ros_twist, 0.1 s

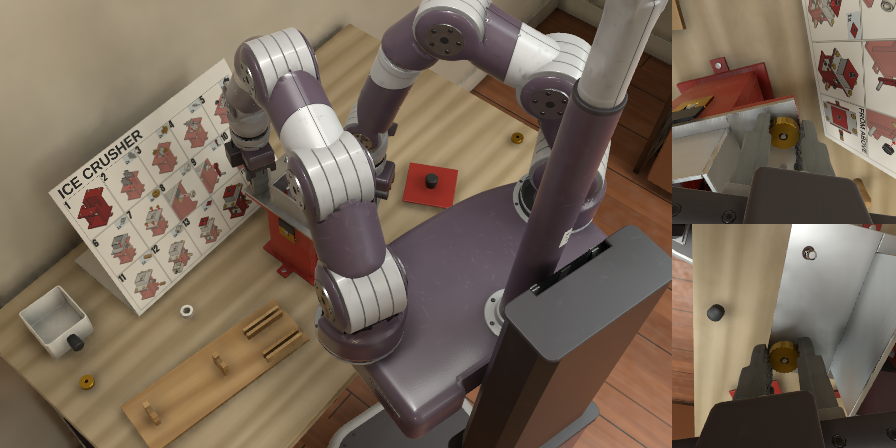R 309 0 174, 0 0 -100, 79 61 -1, 25. L 472 126 173, 0 0 -100, 99 -16 0, 25. Base. Camera -363 520 1364, 47 -32 -83, -57 -82 0

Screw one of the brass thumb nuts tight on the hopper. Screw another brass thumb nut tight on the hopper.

right_twist: {linear: {x: 0.000, y: 0.000, z: 0.000}, angular: {x: -0.01, y: 0.00, z: -2.19}}
right_gripper: {position: 0.000}
left_twist: {linear: {x: 0.000, y: 0.000, z: 0.000}, angular: {x: 0.00, y: 0.00, z: -2.15}}
left_gripper: {position: 0.000}
cmd_vel: {linear: {x: 0.000, y: 0.000}, angular: {z: 0.00}}
